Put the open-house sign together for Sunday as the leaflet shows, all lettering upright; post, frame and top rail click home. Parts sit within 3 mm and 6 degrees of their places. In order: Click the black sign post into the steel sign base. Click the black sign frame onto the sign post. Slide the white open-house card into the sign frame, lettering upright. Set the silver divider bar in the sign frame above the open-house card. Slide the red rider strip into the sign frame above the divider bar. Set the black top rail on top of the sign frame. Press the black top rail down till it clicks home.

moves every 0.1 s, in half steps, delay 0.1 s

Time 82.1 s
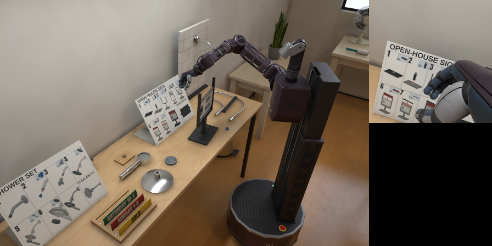C535 R498707623475590465425504566023t513521605i518557606m504557605r489558602l477559591e575659670

B517540515
B520546518
B522551519
B523555521
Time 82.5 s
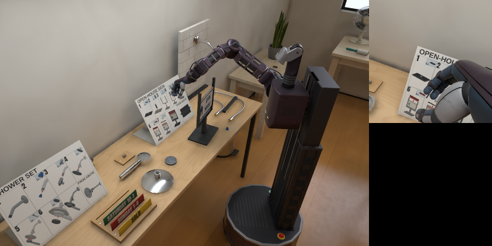C535 R488707600476590464422504562023t513521605i518557606m504557605r489558602l477559591e561659647

B525559522
R502498498 B527562523
B527562524
B527564524
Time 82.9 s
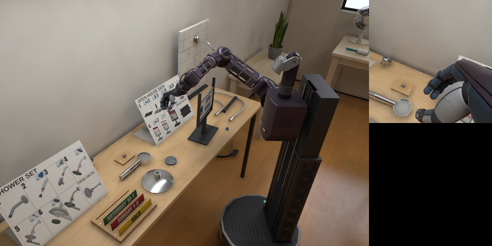C535 R475707563479590463418504557023t513521605i518557606m504557605r489558602l477559591e545659615

B527563524
B526562523
B525561523
B524557522
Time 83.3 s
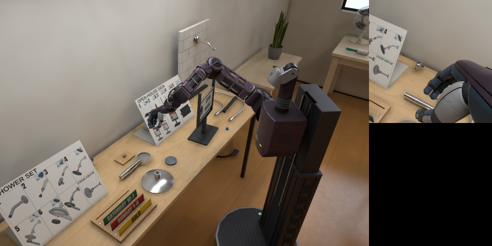C535 R464707523482590461414504550023t513521605i518557606m504557605r489558602l477559591e530659580

B523552520
B521547518
B518541515
B515535513
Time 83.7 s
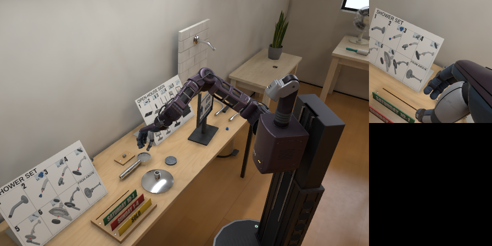C535 R458707490484590460411504545023t513521605i518557606m504557605r489558602l477559591e521659553

B512528511
B509521508
B506513505
hold
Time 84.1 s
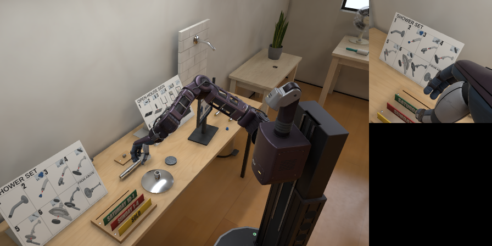C535 R455707473485590460410504543023t513521605i518557606m504557605r489558602l477559591e517659540

hold
hold
hold
hold
